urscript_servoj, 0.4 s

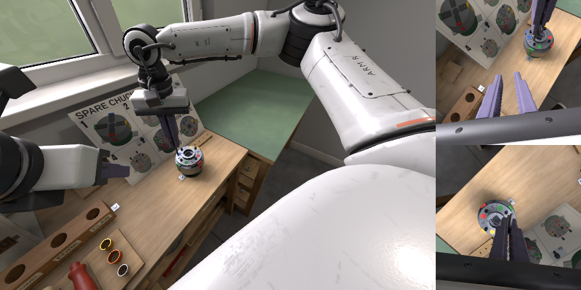R joints 111 27 -105 90 -71 86 -91, 486 -117 182, 0 0 -100, 50 87 0, 5. L joints 85 30 -62 131 -108 99 64, 407 35 242, 47 -27 -84, -50 -87 0, 23. Torso joints 314. Base. Camera 137 -46 505, 58 -39 -71, -56 -83 0
servoj([1.9427, 0.4713, -1.8281, 1.5634, -1.2394, 1.4974, -1.5833]) # right
rq_move(246) # right
servoj([1.4825, 0.5181, -1.0854, 2.2868, -1.8882, 1.7346, 1.1179]) # left
rq_move(210) # left
set_torso([0.314])
set_base([0.000, 0.000, 0.0000])

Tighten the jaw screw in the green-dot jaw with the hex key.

servoj([1.9026, 0.4975, -1.8111, 1.6023, -1.2913, 1.4810, -1.8342]) # right
rq_move(255) # right
set_base([0.000, 0.000, 0.0001])
